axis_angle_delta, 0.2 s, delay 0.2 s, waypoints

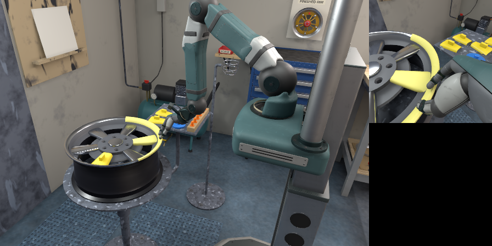R 506 -58 87, 43 44 -79, 54 -82 -16, 16, tips 15 25 124, 15 69 125, 7 44 74. Base. Camera 1 873 698, 34 -82 -46, -92 -40 2

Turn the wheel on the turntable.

position: 0.3 -0.2 0.4; rotation: 0.36 0.91 -0.22 0.9; gripper: 2.2; thumb: 0.0 0.0 0.0; index: -0.3 1.2 0.1; middle: 0.0 0.0 -0.1
base: 0.0 0.0 0.0
